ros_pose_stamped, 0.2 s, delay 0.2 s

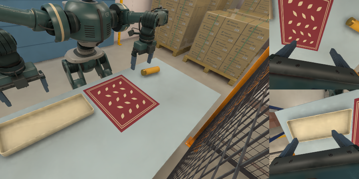R 364 -457 176, -8 2 -100, -1 100 3, 110. L 480 23 222, 0 0 -100, 0 100 0, 110. Base. Camera 861 -456 570, -48 58 -65, 68 72 14
right_pose: {position: {x: 0.3643, y: -0.4568, z: 0.1756}, orientation: {x: 0.005, y: -0.999, z: -0.013, w: 0.041}}
right_gripper: {position: 0.1100}
left_pose: {position: {x: 0.4798, y: 0.0226, z: 0.2217}, orientation: {x: 0.000, y: -1.000, z: 0.000, w: 0.000}}
left_gripper: {position: 0.1100}
base: {forward: 0.0000, left: 0.0000, turn_left: 0.000}

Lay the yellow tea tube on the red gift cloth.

right_pose: {position: {x: 0.3195, y: -0.4242, z: 0.1030}, orientation: {x: 0.114, y: -0.989, z: -0.067, w: 0.073}}
left_pose: {position: {x: 0.4798, y: 0.0226, z: 0.2220}, orientation: {x: 0.000, y: -1.000, z: 0.000, w: 0.000}}
base: {forward: -0.0002, left: 0.0000, turn_left: 0.000}
